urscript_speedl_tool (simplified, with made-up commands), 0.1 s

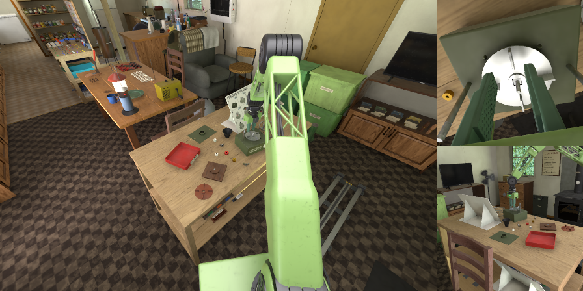R 221 764 971, 0 100 0, 86 0 51, 34. Base. Head -8 43. Camera 892, 0 68 73, 100 0 0

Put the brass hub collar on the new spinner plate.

speedl(in_tool([-0.175, -0.107, -0.017, -0.01, 0.01, -0.73]), a=5)
rq_move(172)
set_base([0.000, 0.000, 0.00])
set_head([0.00, 0.00])
